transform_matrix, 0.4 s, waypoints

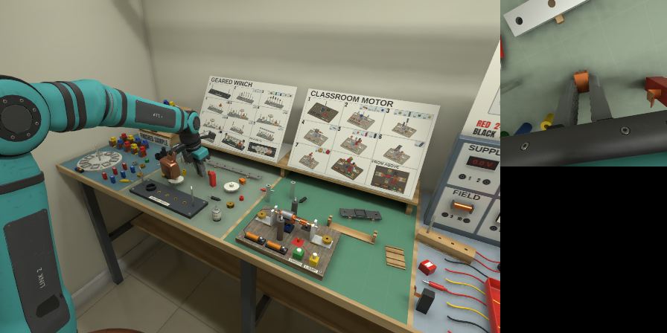R 722 -82 19, 19 -9 -98, -46 -89 0, 15. Camera -124 -495 558, 85 21 -49, 25 -97 1
matrix: 0.869 -0.456 0.191 0.722 -0.446 -0.890 -0.093 -0.082 0.212 -0.004 -0.977 0.019; gripper: 0.015

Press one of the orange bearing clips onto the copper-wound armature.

matrix: 0.869 -0.455 0.191 0.714 -0.445 -0.890 -0.095 -0.097 0.214 -0.003 -0.977 0.095; gripper: 0.000
